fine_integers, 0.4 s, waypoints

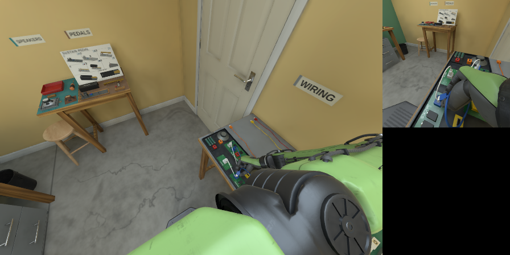R 204 -381 39, -15 48 -86, 99 9 -12, 3, tips 12 34 125, 16 58 126, 7 45 62, -10 43 56. Base. Head -29 52. Camera 116 -36 738, 55 -30 -78, -48 -88 0
20374,-38086,3858,-18271,-19338,-3554,255,1204,3413,12504,1590,5825,12650,685,4511,6242,-1020,4285,5552,0,0,0,-4997,8993

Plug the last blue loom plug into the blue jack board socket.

20366,-38085,4157,-18058,-19314,-3711,0,1802,6116,11504,2079,3235,11553,681,4462,6290,-1015,4205,5611,-3,0,-4,-4990,8991
